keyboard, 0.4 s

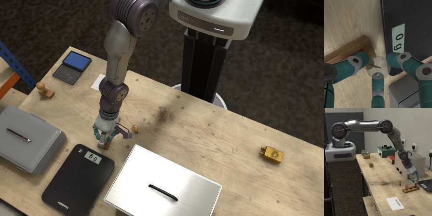R -230 811 299, -31 88 -35, -84 -43 -33, 22, tips 0 -18 123, 15 8 123, -16 9 123. Camera 875, -3 89 46, 100 3 0

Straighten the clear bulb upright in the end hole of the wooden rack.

> a3 r3 w5 k10 e12 l1 x15 index 1 1 0 middle -1 -1 -1
